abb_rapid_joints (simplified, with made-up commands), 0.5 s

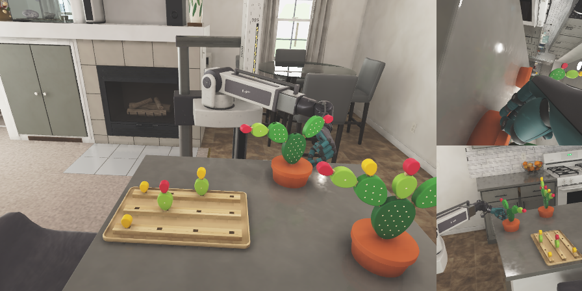R joints -40 86 62 -62 -65 10, 627 251 51, 34 -78 -53, 90 43 -4, 0, tips 16 43 121, 24 54 121, 6 52 123, -8 30 70, -18 31 63. Torso joints 625. Base. Camera 1416 -186 507, -89 12 -43, 13 99 2
MoveAbsJ [-40.3,86.2,62.4,-62.3,-65.4,10.0], v10, fine, tool0;
g_MoveTo 0.0;
Set_thumb [15.7,42.7,120.7];
Set_index [23.7,53.5,120.8];
Set_middle [6.3,51.5,122.6];
Set_ring [-7.8,29.8,70.2];
Set_little [-17.6,30.7,63.1];
Set_torso [624.9];
Set_base [0.0,0.0,0.0];

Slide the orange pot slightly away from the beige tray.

MoveAbsJ [-39.5,86.2,60.1,-62.5,-65.7,10.3], v20, fine, tool0;
Set_thumb [15.5,44.6,120.0];
Set_index [23.3,52.6,120.8];
Set_middle [6.0,49.7,122.0];
Set_ring [-8.8,29.8,69.9];
Set_little [-17.0,31.1,64.2];
Set_base [0.0,0.2,0.0];
